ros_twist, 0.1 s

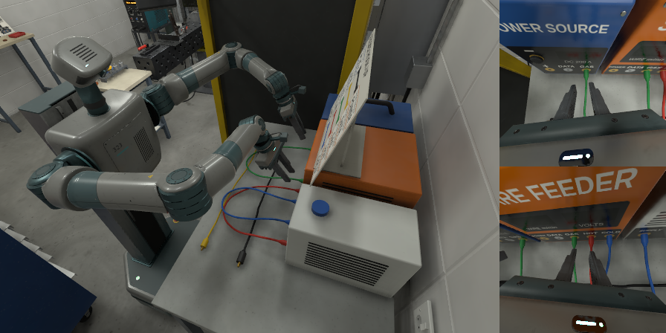R 649 179 111, 47 17 -87, -12 -96 -25, 31. L 646 430 117, 48 0 -88, 14 -99 8, 31. Base. Camera 780 -476 820, -29 65 -71, 93 35 -6

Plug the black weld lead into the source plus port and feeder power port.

right_twist: {linear: {x: -0.090, y: -0.144, z: 0.045}, angular: {x: -0.21, y: 0.19, z: -0.68}}
right_gripper: {position: 0.034}
left_twist: {linear: {x: -0.091, y: 0.037, z: 0.026}, angular: {x: 0.01, y: 0.09, z: 0.71}}
left_gripper: {position: 0.034}
cmd_vel: {linear: {x: 0.000, y: 0.000}, angular: {z: 0.00}}
